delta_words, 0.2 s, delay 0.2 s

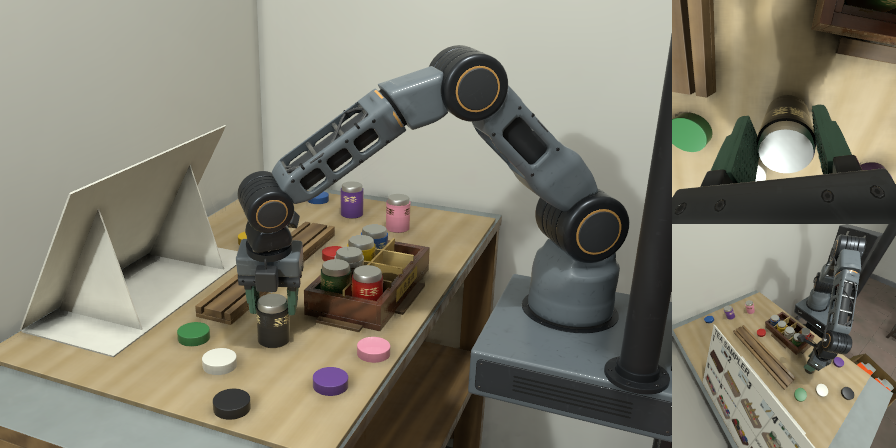R -102 570 1075, 1 98 21, 100 0 -8, 51. Base. Camera 1444, 0 38 93, 100 0 0

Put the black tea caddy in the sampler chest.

R right 10 up 46 away 7 cw 3 close 10 B500500500
